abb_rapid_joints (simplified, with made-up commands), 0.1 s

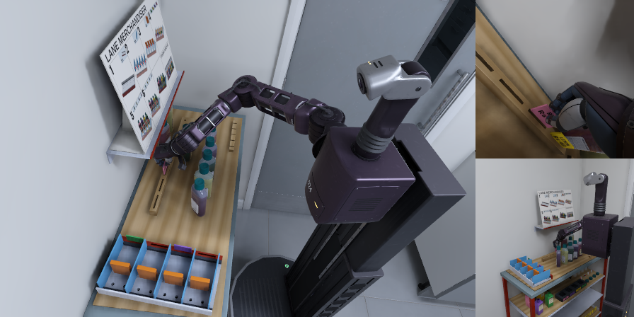R joints 75 56 -105 91 35 -56 68, 548 -332 81, -4 -25 -97, 98 -18 0, 0, tips 12 33 104, 20 45 105, 6 45 105, -8 35 47, -18 34 43. Torso joints 782. Base. Camera 448 432 954, -15 -66 -73, -99 10 12
MoveAbsJ [75.4,55.7,-104.5,90.9,35.0,-56.4,67.8], v10, fine, tool0;
g_MoveTo 0.0;
Set_thumb [12.5,32.8,104.0];
Set_index [20.0,44.9,105.3];
Set_middle [5.8,45.5,104.9];
Set_ring [-8.3,34.7,47.4];
Set_little [-18.2,34.4,43.2];
Set_torso [782.4];
Set_base [0.0,0.0,0.0];

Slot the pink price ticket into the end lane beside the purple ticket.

MoveAbsJ [77.5,54.5,-105.8,93.0,35.7,-58.8,69.0], v150, fine, tool0;
Set_thumb [13.5,42.6,100.1];
Set_index [18.7,39.3,103.2];
Set_middle [5.2,40.6,102.7];
Set_ring [-8.4,34.4,47.9];
Set_little [-18.0,34.4,43.3];
Set_torso [784.0];
Set_base [-0.1,0.1,0.0];
